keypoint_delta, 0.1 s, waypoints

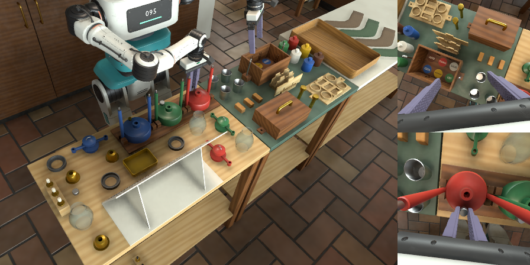R 67 999 1129, 0 100 0, -77 0 -64, 22. L 348 830 1272, 24 97 -9, -36 0 -93, 128. Base. Camera 1059, 8 76 65, 100 -10 0

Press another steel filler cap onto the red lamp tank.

R500505499492501495507501507 L500500501 B500500500
